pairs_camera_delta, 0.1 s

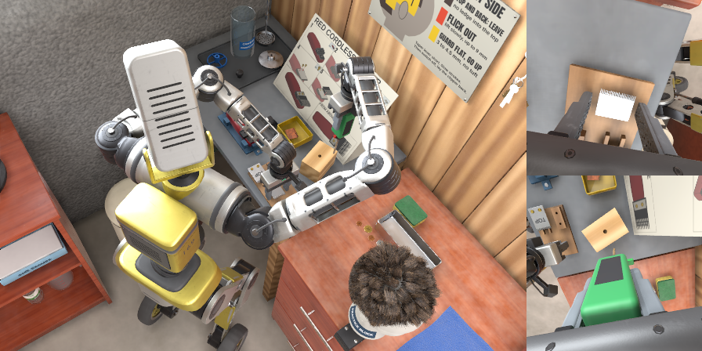R 228 -152 1410, -6 53 85, 84 -44 33, 42. L 44 50 1578, -5 53 85, -85 43 -31, 56. Base. Camera 1383, 5 -53 -85

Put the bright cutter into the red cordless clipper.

R: position x=+0 y=-1 z=-1 grip=-10 | L: position x=+0 y=+0 z=+0 grip=-24 | base forward=+0 left=+0 turn_left=+0.0
